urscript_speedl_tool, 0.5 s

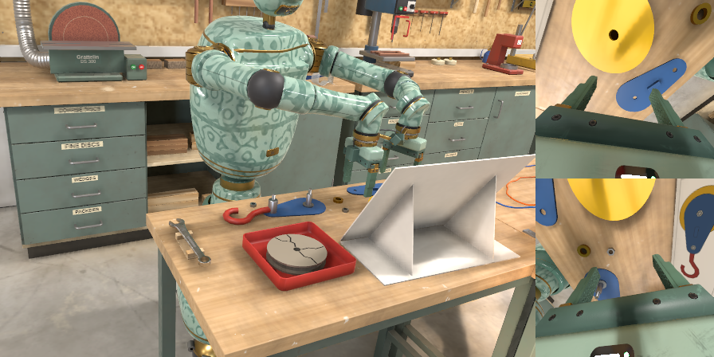R 288 522 1212, -1 100 1, 44 1 -90, 88. L 431 530 1335, -1 100 1, -75 -2 67, 88. Base. Camera 622, 3 40 92, 100 -8 0

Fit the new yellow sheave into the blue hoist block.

speedl(in_tool([0.096, 0.039, 0.040, 0.00, 0.00, -0.16]), a=5) # right
rq_move(50) # right
speedl(in_tool([0.012, -0.097, 0.036, 0.00, 0.00, 0.51]), a=5) # left
rq_move(51) # left
set_base([0.000, 0.000, 0.000])
